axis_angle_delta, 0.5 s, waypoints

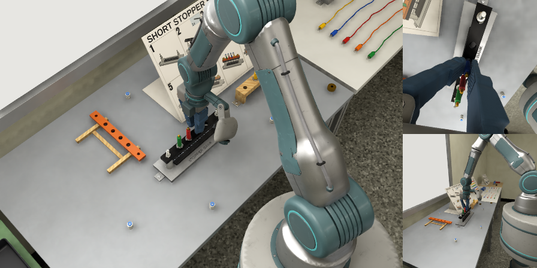R 500 -70 99, -1 0 -100, -100 -10 1, 10. Camera -98 416 1187, 43 -36 -82, -64 -77 0

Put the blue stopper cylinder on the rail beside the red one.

position: 0.0 0.0 -0.1; rotation: -0.63 -0.77 0.04 0.5; gripper: 2.4
